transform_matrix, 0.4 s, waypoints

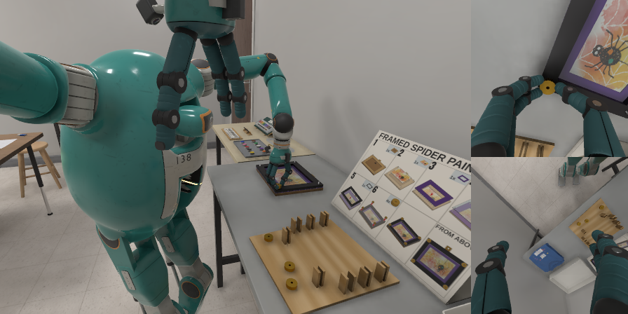R 370 -287 1195, 0 0 -100, 0 100 0, 126, tips 0 -75 146, 12 74 147, -12 74 147. L 302 325 806, -1 -3 -100, 55 83 -3, 17, tips 0 17 145, 12 -17 146, -12 -18 146. Base. Camera 529 -545 1264, -39 84 -37, 91 42 -1
right matrix: -1.000 0.001 -0.003 0.370 0.001 1.000 0.001 -0.287 0.003 0.001 -1.000 1.195; gripper: 0.126; thumb: 0.000 -0.075 0.146; index: 0.012 0.074 0.147; middle: -0.012 0.074 0.147
left matrix: -0.835 0.551 -0.008 0.302 0.551 0.834 -0.026 0.325 -0.008 -0.026 -1.000 0.806; gripper: 0.017; thumb: 0.000 0.017 0.145; index: 0.012 -0.017 0.146; middle: -0.012 -0.018 0.146
base: 0.000 0.000 0.000

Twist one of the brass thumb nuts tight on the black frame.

right matrix: -1.000 0.001 -0.003 0.370 0.001 1.000 0.001 -0.286 0.003 0.001 -1.000 1.195
left matrix: -0.106 0.994 -0.006 0.303 0.994 0.106 -0.025 0.323 -0.024 -0.009 -1.000 0.806; gripper: 0.002; thumb: 0.000 0.007 0.142; index: 0.012 -0.009 0.144; middle: -0.012 -0.011 0.144
